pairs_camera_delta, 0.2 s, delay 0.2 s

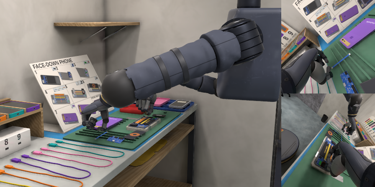R 33 95 1547, -3 99 14, -40 12 -91, 0, tips 17 40 106, 19 51 107, 7 44 68, -10 42 60, -22 40 55. L -163 137 1315, -6 97 23, 88 16 -45, 5, tips 17 -33 106, 18 -61 108, 7 -44 74, -10 -40 66, -22 -39 59. Base. Camera 1291, 0 -98 -20

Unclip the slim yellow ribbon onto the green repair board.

R: position x=+1 y=+2 z=+1 rotation rx=+0.0 ry=+0.0 rz=+0.3 grip=+1 thumb thumb_x=+0 thumb_y=+1 thumb_z=+0 index index_x=+0 index_y=-1 index_z=-1 middle middle_x=+0 middle_y=+0 middle_z=+0 ring ring_x=+0 ring_y=+0 ring_z=-1 little little_x=+1 little_y=+0 little_z=+0 | L: position x=+58 y=-14 z=+52 rotation rx=+0.1 ry=-1.6 rz=+0.1 grip=+1 thumb thumb_x=+0 thumb_y=+0 thumb_z=+0 index index_x=+0 index_y=+0 index_z=+0 middle middle_x=+0 middle_y=+0 middle_z=+0 ring ring_x=+0 ring_y=+0 ring_z=+0 little little_x=+1 little_y=+0 little_z=-1 | base forward=+0 left=+0 turn_left=+0.0
